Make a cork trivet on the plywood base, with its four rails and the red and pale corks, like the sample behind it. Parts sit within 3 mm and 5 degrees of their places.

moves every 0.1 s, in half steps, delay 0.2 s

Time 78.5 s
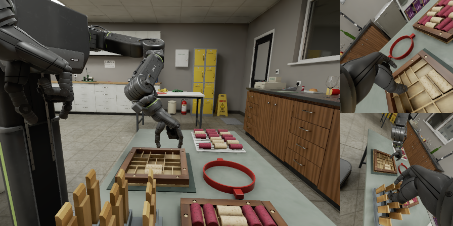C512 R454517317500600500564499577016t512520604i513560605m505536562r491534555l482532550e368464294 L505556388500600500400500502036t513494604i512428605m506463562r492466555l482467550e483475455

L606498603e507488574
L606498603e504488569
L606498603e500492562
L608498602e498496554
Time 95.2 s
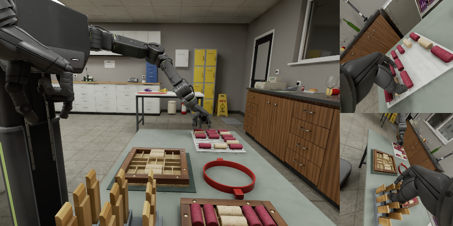C512 R454517317500600500564500577016t512520604i513560605m505536562r491534555l482532550e368464294 L539563453500600500400500502035t513494605i513428605m506464562r492466555l482467550e478472500

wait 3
L497498499
hold
L497498499
hold
hold
L498514501
L497530502
L497540502
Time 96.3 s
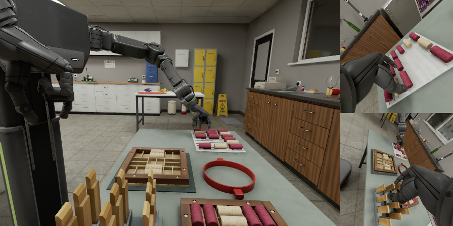C512 R454517317500600500564500577016t512520604i513560605m505536562r491534555l482532550e368464294 L539563453500600500400500501035t513494605i513428605m506464562r492466555l482467550e478473500

L497540502t500498500i500502500
L498530501t500496500i500505500
Lt500496500
L498506501t500496500i500505500
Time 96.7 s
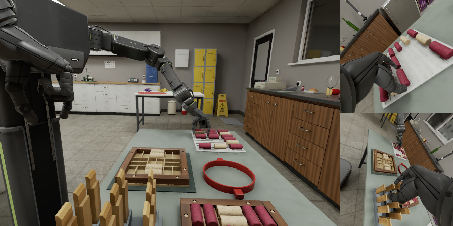C512 R455517317500600500564500577016t512520604i513560605m505536562r491534555l482532550e368464294 L539569453500600500400500502034t513493605i513429605m506464562r492466555l482467550e478477498

L498498501t500498500i500502500
L498478501t500493499i500507499m500500499r500500499l500500499
L496456498t501487498i501513498m500500497r500500497l500500498
L482432480500508500500t501485498i501515498l501500498e501456518
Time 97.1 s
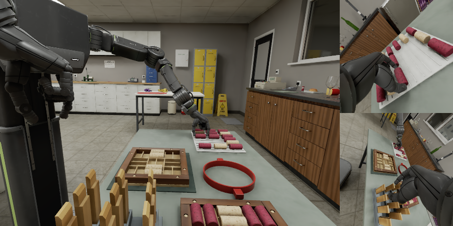C512 R454517317500600500564500577016t512520604i513560605m505536562r491534555l482532550e368464294 L539569453500600500400500501030t513491604i513432605m506464562r492466555l482467550e478477498

L463420459500520500500t500483498i501516498m500500497r500500498l501500498
L441434432500538500500m500500497r500500498l501500498
L425456412500552500500r500500498l500500498
L415478399500560500500t501484498m500500497r500500498l500500498e508482486
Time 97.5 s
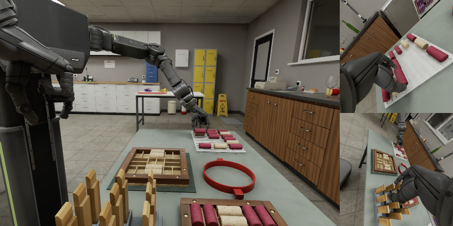C512 R454517317500600500564500577016t512520604i513560605m505536562r491534555l482532550e368464294 L535558447500600500401500511028t512489604i512433605m506463558r492466552l483467547e478470502

L411490392500564500500
L407496389500564500500i502517497m500500498r499500498l500499498
L407498389500564500500
L407498387498562501500m500499498r500499498e520498445
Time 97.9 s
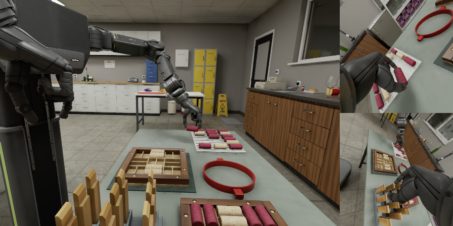C512 R454517317500600500564500577016t512520604i513560605m505536562r491534555l482532550e368464294 L523556432500600500408500540028t512489604i512433605m506463555r492466550l483467545e479468499

L406498390498562501500e522492437
L406498390498562501500
L406500390500564500500
L407500389500564500500r499499499l500499499
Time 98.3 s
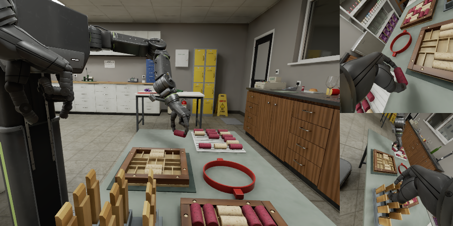C512 R454517317500600500564500577016t512520604i513560605m505536562r491534555l482532550e368464294 L507556414500600500428500569029t512490604i513433605m506463553r492465548l482466544e482468489

L407498389498562501500
L407498389498562501500e510482388
L407498392498562501500e505470378
L410502394500564500500e496466367
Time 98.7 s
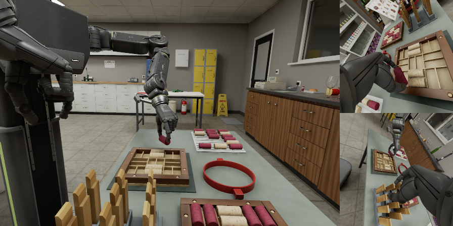C512 R454517317500600500564500577016t512520604i513560605m505536562r491534555l482532550e368464294 L492556395500600500457500590029t512490604i513433605m506462553r491465547l482465543e485466474

L414506401500564500500e487474367
L428516417500552500500e482494391
L443524436498534501500e483516420
L465526462498518501500e488528454
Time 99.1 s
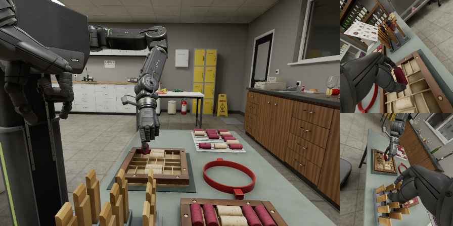C512 R454517317500600500564500577016t512520604i513560605m505536562r491534555l482532550e368464294 L478557378500600501491499600029t512490604i513433605m506462553r491465547l482465543e484462453

L483524482e494532481
Le498522497
hold
hold
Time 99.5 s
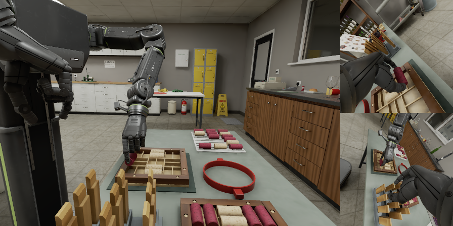C512 R454517317500600500564500577016t512520604i513560605m505536562r491534555l482532550e368464294 L473561371500600500503500600029t512490604i513433605m506462553r491465547l482465543e482467448

hold
hold
hold
hold
L498500505
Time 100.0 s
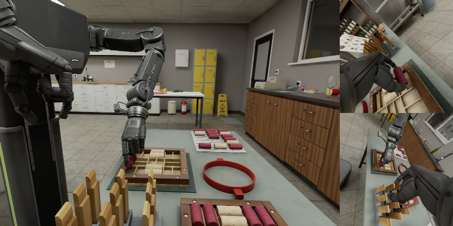C512 R454517317500600500564500577016t512520604i513560605m505536562r491534555l482532550e368464294 L472561371500600500503500600029t512490604i513433605m506462553r491465547l482465543e482467448

hold
hold
hold
L499498503
hold
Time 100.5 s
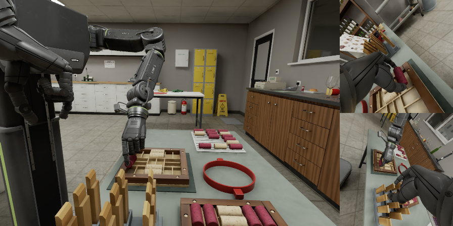C512 R454517317500600500564500577016t512520604i513560605m505536562r491534555l482532550e368464294 L472562371500600500503500600029t512490604i513433605m506462553r491465547l482465543e482467449

hold
L497512502500498500500t502484498i501516497r500499499
L495526503e498538508
L497532502t502486499i502515498
L498528504t500489499i501511499
L498518504t500496500i500504500
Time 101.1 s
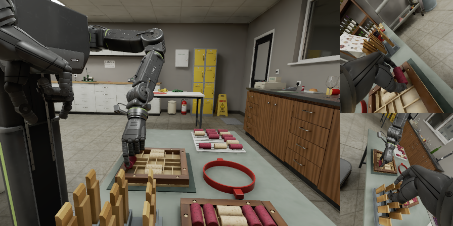C512 R454517317500600500564499577016t512520604i513560605m505536562r491534555l482532550e368464294 L472564371500600500502500600029t513490604i512433605m506462553r491464547l482465543e482471450

Lt499500500i499500500
Lt500501500i500499500
Lt500502500i500498500
Lt500502500i500498500
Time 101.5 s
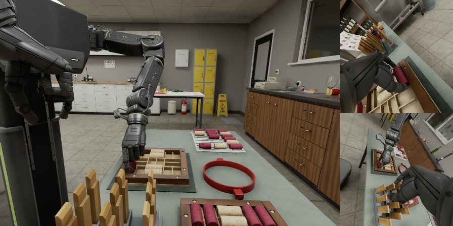C512 R454517317500600500564500577016t512520604i513560605m505536562r491534555l482532550e368464294 L472567371500600500502500600032t513491605i512432606m506462553r491464547l482465543e482474450

Lt500503500i500497500
Lt500502500m500501502r500501502l500500501
L499494503t500501500m500500505r500502503l500501504
L499478503m500500506r500502505e504492511
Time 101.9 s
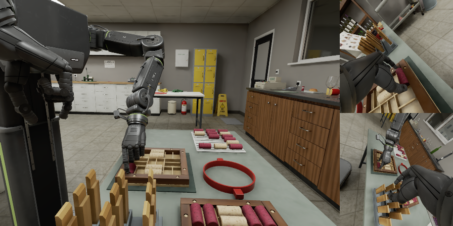C512 R454517317500600500564500577016t512520604i513560605m505536562r491534555l482532550e368464294 L472567371500600500502500600036t513494605i512429606m506463553r491464547l482465543e482474450

L502458508500498500500m500500505r500501503l501502503e508484523
L515444526500492500500m500500504l501502503e513476548
L527440547500484500500m500500503r500500502e515472567
L542454570500472500500e513488592
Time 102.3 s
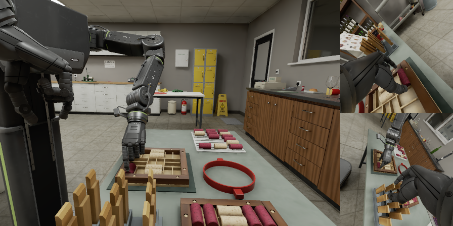C512 R454517317500600500564499577016t512520604i513560605m505536562r491534555l482532550e368464294 L473563372500600500501500600036t513495605i512428606m506463559r491466551l482467547e483472454

L552470583500462500500t500499500r500500502e506508604
L559486596500456500500r500500502l500499501e499518608
L565494603500454500500e492516612
L568498608500454500500e486516609
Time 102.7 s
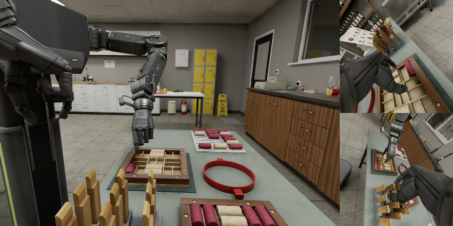C512 R454517317500600500564499577016t512520604i513560605m505536562r491534555l482532550e368464294 L480556382500600500485500599036t513494605i512428606m506463562r492466554l482468549e485472470

L569500610500452500500r500500501l500500501e480514603
L568500608500452500500e477506598
L569500610500452500500e474504588
L568500608499452498500e471504583
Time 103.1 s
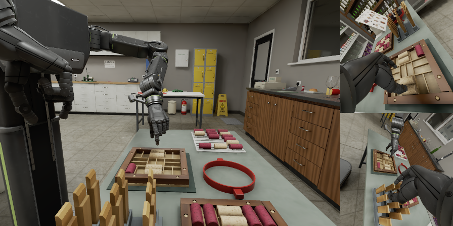C512 R454517317500600500564499577016t512520604i513560605m505536562r491534555l482532550e368464294 L492556402499600500456500590036t513494605i512428606m506463562r492466555l482468550e482474488

L569500610502452499500
L569500610502452499500
L569498610502454499500
L568500608500454500500
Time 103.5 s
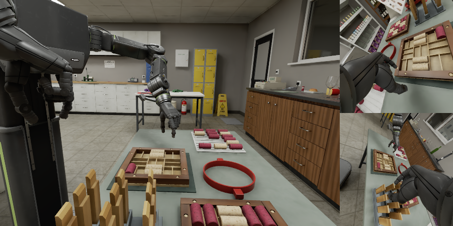C512 R454517317500600500564499577016t512520604i513560605m505536562r491534555l482532550e368464294 L504556419500600500434500575036t513494605i512428606m506463562r492466555l482468550e477474502

L568500608500454500500e471494551
L568500608500452500500e475492542
L569498610502452499500e479490535
L568498608502452499500
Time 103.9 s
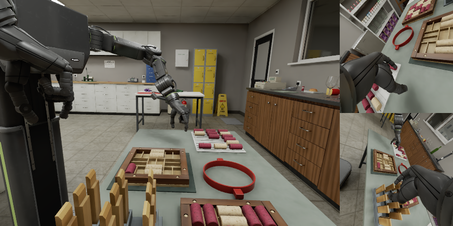C512 R454517317500600500564500577016t512520604i513560605m505536562r491534555l482532550e368464294 L514556435499600500418500558036t513494605i512428606m506463562r492466555l482468550e472474511

L568498608502452499500
L567500607502452499500
L566502605500452500500
L561504596499452498500
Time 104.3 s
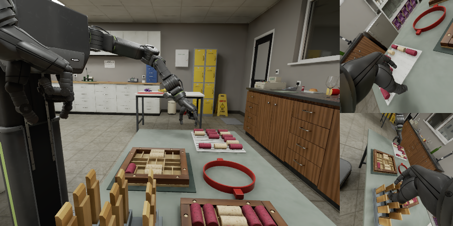C512 R454517317500600500564500577016t512520604i513560605m505536562r491534555l482532550e368464294 L527556455499600500405499530036t513494605i512428606m506463562r492466555l482468550e469473516

L554510587500456500500e502506496
L542520570502466499500e507510489
L533530555502480499500i501500500e508510486
L520532535
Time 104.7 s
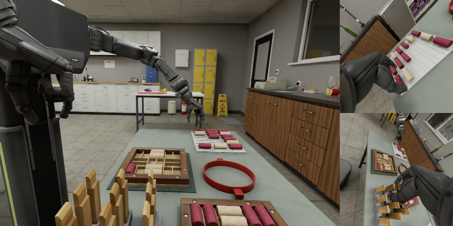C512 R454517317500600500564500577016t512520604i513560605m505536562r491534555l482532550e368464294 L537558469499600499400499506036t513494605i512428606m506463562r492466555l482468550e468474516

L510526517
hold
hold
L498500501
